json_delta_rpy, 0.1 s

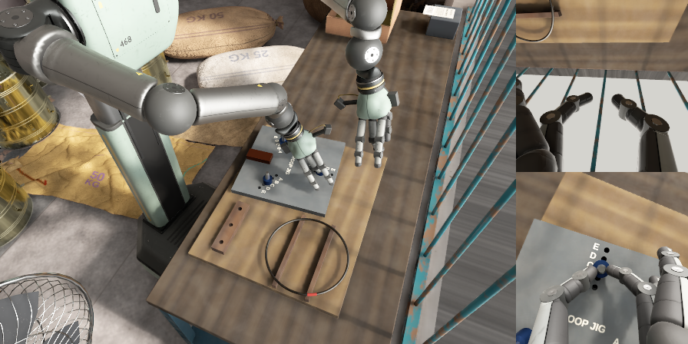R 588 148 77, 44 25 -86, 60 -80 7, 12, tips 0 -16 145, 23 81 144, 0 14 146, -23 78 145. L 748 152 263, 41 -5 -91, -6 100 -8, 26, tips 0 23 145, 23 -103 129, 0 -21 146, -23 -103 129. Base. Camera 877 -510 929, -39 49 -78, 82 57 -6

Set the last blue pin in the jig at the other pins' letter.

{"right": {"position": {"x": 0.1, "y": 0.0, "z": 4.8}, "grip": 0.17, "thumb": {"thumb_x": 0.0, "thumb_y": -2.8, "thumb_z": 0.0}, "index": {"index_x": 0.0, "index_y": 6.3, "index_z": -4.1}, "middle": {"middle_x": 0.0, "middle_y": 3.0, "middle_z": 0.2}, "ring": {"ring_x": 0.0, "ring_y": 6.5, "ring_z": -3.5}}}
